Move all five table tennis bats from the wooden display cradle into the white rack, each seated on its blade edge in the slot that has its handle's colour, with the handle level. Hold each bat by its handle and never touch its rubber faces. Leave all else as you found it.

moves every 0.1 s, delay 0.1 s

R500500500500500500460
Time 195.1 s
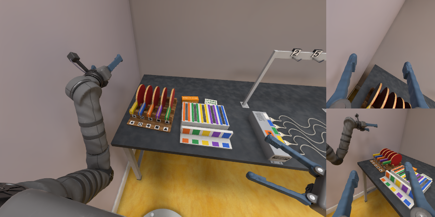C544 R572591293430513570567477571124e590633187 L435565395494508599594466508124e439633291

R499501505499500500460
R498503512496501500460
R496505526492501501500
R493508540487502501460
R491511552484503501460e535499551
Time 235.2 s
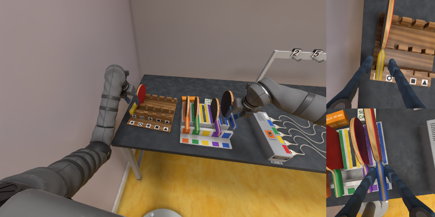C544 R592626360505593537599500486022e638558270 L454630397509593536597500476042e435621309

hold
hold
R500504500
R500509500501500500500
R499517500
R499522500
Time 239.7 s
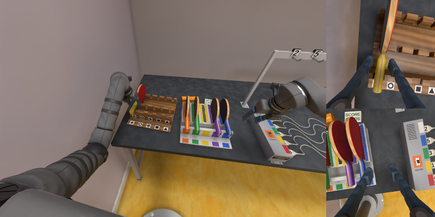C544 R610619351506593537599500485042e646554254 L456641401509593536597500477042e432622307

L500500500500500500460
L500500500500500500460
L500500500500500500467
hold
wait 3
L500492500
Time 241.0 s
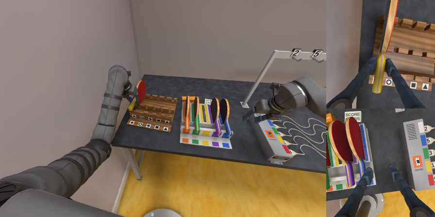C544 R610619351506593537599500485042e646554254 L457629400509593536597500477022e437618311

L545464485500499500500e551493507
L554467483501498500500e547492506
L553473484e508488511
L546479485e482485515
L540484485500499500500e470481518
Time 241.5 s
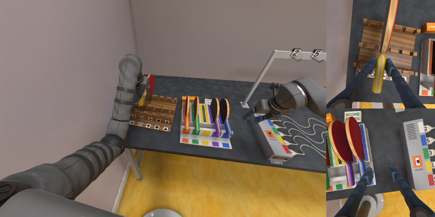C544 R610619351506593537599500485042e646554254 L477616394507593537598501479022e447614316

L545484483e473474522
L553481481499499499500e476463527
L559479479499498499500e483454531
L561479477e493448531
L562478477499498498500e503445529
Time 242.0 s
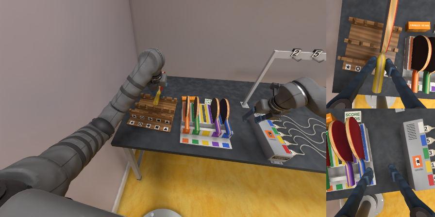C544 R610619351506593537599500485042e646554254 L500608386506593537598502481022e439597328

L563478477499498498500e513442527
L563477478500498498500e521440523
L563477478500498499500e532447517
L563477478
L564478478500498499500
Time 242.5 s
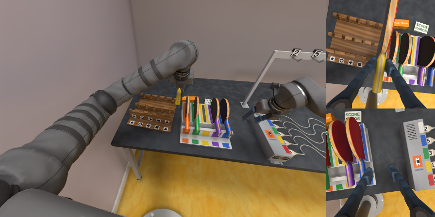C544 R610619351506593537599500485042e646554254 L527598377505593536599501484022e450574337

L565482478
L565487478
L563502478501499499500e557496486
L559518480e553511481
L548538483
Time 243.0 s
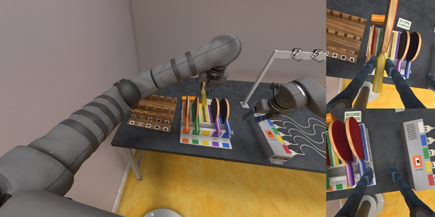C544 R610619351506593537599500485042e646554254 L554596367504593536599501486022e475567333

L535552488
L521561493
L510564496
L504556499
L500542500
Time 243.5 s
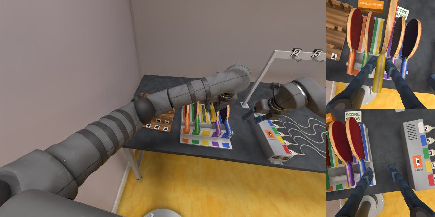C544 R610619351506593537599500485042e646554254 L564620364505593536599500486022e482581326

L499525500
hold
hold
L500500500501500500500
hold
hold
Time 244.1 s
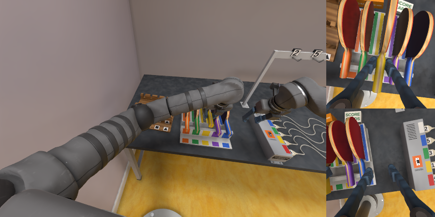C544 R610619351506593537599500485042e646554254 L564626364505593537599500486022e481585325

L500505500
L500510500
L500518500
L500522501
L500526500
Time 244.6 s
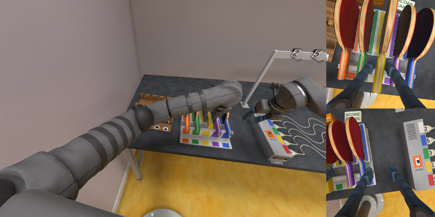C544 R610619351506593537599500485042e646554254 L564632364505593537599500486022e480587324

L500526500
L500523500501500500500
L500518500501500500520
L500510500
L500505500500500500500
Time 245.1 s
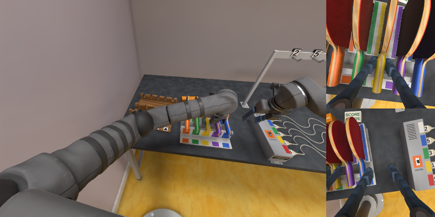C544 R610619351506593537599500485042e646554254 L564640364505593537599500486022e480590323

hold
hold
hold
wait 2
L500495498
L499489495501500500500
